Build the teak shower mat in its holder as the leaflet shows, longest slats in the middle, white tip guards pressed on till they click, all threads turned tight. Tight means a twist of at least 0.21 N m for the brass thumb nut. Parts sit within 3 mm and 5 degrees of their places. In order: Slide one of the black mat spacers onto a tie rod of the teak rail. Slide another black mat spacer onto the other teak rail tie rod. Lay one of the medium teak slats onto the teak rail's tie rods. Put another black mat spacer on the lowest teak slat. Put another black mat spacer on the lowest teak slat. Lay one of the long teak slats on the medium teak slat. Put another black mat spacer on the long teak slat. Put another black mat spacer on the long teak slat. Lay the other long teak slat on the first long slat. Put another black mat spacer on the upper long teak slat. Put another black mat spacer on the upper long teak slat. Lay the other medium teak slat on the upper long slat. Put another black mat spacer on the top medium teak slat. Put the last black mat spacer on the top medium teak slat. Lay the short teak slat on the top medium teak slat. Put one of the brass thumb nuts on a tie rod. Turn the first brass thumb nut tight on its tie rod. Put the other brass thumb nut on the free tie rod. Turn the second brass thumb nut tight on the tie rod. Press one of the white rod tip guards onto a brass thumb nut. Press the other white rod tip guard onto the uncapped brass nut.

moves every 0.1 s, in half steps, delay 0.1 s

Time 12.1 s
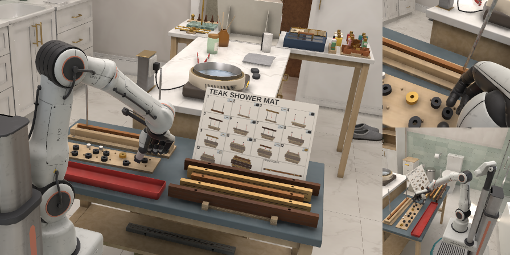C523 R464699635467594510528499596017t524540655i524594656m509561606r486557594l470556585e421584534

R509524523
R505526513
R501522504
R500510500
hold
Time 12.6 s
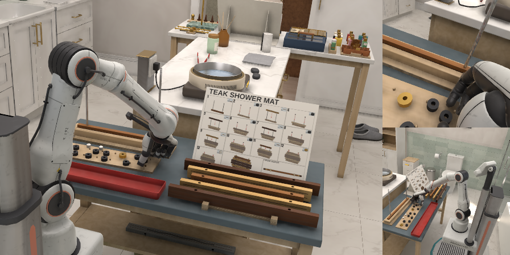C523 R466705640467594509528500596017t524540655i524594656m509561606r486557594l470556585e427586540

hold
hold
R500500498
hold
R500502498
hold
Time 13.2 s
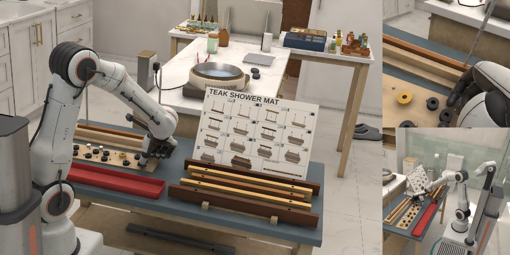C523 R466706640467594510528500596017t524540655i524594656m509561606r486557594l470556585e427586540

R498502500
R498502500
hold
hold
Ri500499500
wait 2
R499500496
R497500493t500503500i500497500
R497500495t500505500i500495500
hold
